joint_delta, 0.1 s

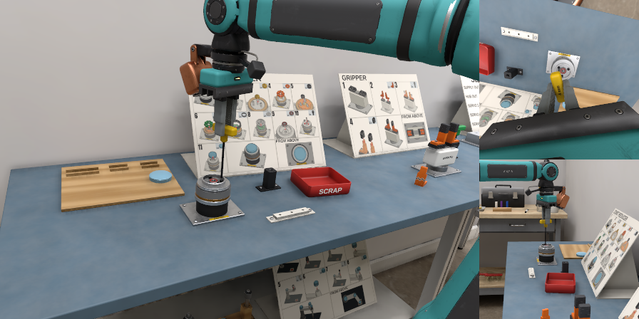R joints -18 -15 105 0 90 0, 478 136 1049, 0 0 -100, -32 95 0, 17. Camera -116 491 1258, 77 -52 -37, -53 -84 8

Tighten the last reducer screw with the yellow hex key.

R500499501502500176492
